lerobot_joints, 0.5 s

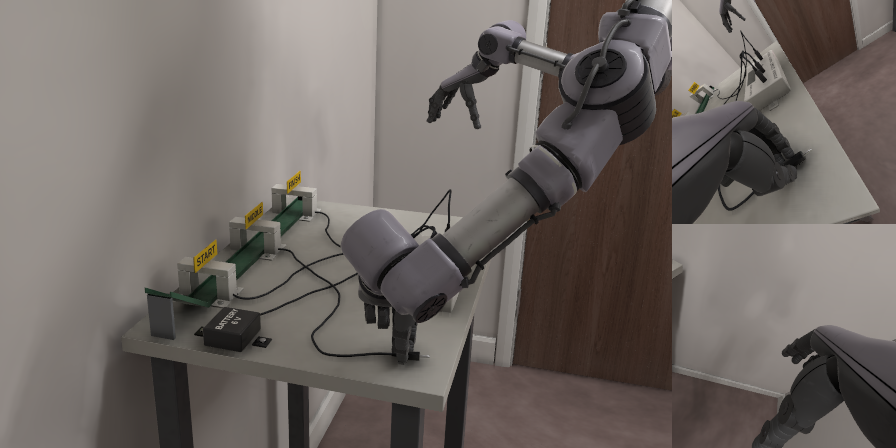R joints 17 -8 85 -8 -65 1, 584 -216 134, 0 0 -100, 100 0 0, 96, tips 15 -12 123, 26 105 124, 5 106 125, -16 106 122, -40 102 103. L joints -5 49 32 -78 76 49, 252 569 18, -4 -2 -100, -42 91 0, 6, tips 15 -36 124, 21 -59 125, 5 -55 125, -11 -40 59, -27 -38 54. Torso joints 636. Base. Camera -185 1342 556, 54 -76 -37, -81 -58 0
{"right_j1.pos": 17.4, "right_j2.pos": -7.9, "right_j3.pos": 84.8, "right_j4.pos": -8.1, "right_j5.pos": -65.3, "right_j6.pos": 0.8, "right_grip.pos": 100, "right_thumb_x.pos": 15.0, "right_thumb_y.pos": -12.0, "right_thumb_z.pos": 123.1, "right_index_x.pos": 25.9, "right_index_y.pos": 105.4, "right_index_z.pos": 124.4, "right_middle_x.pos": 5.0, "right_middle_y.pos": 106.3, "right_middle_z.pos": 125.3, "right_ring_x.pos": -16.1, "right_ring_y.pos": 106.2, "right_ring_z.pos": 121.7, "right_little_x.pos": -39.7, "right_little_y.pos": 102.0, "right_little_z.pos": 103.2, "left_j1.pos": -5.0, "left_j2.pos": 48.7, "left_j3.pos": 32.5, "left_j4.pos": -78.2, "left_j5.pos": 76.5, "left_j6.pos": 48.8, "left_grip.pos": 6, "left_thumb_x.pos": 15.1, "left_thumb_y.pos": -36.3, "left_thumb_z.pos": 124.0, "left_index_x.pos": 21.5, "left_index_y.pos": -58.6, "left_index_z.pos": 124.9, "left_middle_x.pos": 5.0, "left_middle_y.pos": -55.4, "left_middle_z.pos": 125.3, "left_ring_x.pos": -11.5, "left_ring_y.pos": -40.4, "left_ring_z.pos": 58.7, "left_little_x.pos": -27.2, "left_little_y.pos": -37.9, "left_little_z.pos": 53.9, "t1.pos": 635.8, "forward.pos": 0.0, "left.pos": 0.0, "turn_left.pos": 0.0}

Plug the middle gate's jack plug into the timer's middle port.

{"right_j1.pos": 17.4, "right_j2.pos": -7.8, "right_j3.pos": 84.8, "right_j4.pos": -8.1, "right_j5.pos": -65.2, "right_j6.pos": 0.8, "right_grip.pos": 100, "right_thumb_x.pos": 15.0, "right_thumb_y.pos": -12.0, "right_thumb_z.pos": 123.1, "right_index_x.pos": 25.9, "right_index_y.pos": 105.4, "right_index_z.pos": 124.4, "right_middle_x.pos": 5.0, "right_middle_y.pos": 106.3, "right_middle_z.pos": 125.3, "right_ring_x.pos": -16.1, "right_ring_y.pos": 106.2, "right_ring_z.pos": 121.8, "right_little_x.pos": -39.7, "right_little_y.pos": 102.0, "right_little_z.pos": 103.2, "left_j1.pos": -12.3, "left_j2.pos": 52.8, "left_j3.pos": 42.6, "left_j4.pos": -72.6, "left_j5.pos": 74.9, "left_j6.pos": 54.3, "left_grip.pos": 0, "left_thumb_x.pos": 17.0, "left_thumb_y.pos": -51.7, "left_thumb_z.pos": 117.6, "left_index_x.pos": 20.5, "left_index_y.pos": -50.9, "left_index_z.pos": 122.1, "left_middle_x.pos": 5.0, "left_middle_y.pos": -47.8, "left_middle_z.pos": 121.8, "left_ring_x.pos": -11.5, "left_ring_y.pos": -41.9, "left_ring_z.pos": 56.0, "left_little_x.pos": -27.3, "left_little_y.pos": -39.4, "left_little_z.pos": 51.3, "t1.pos": 636.0, "forward.pos": 0.0, "left.pos": 0.1, "turn_left.pos": 0.0}
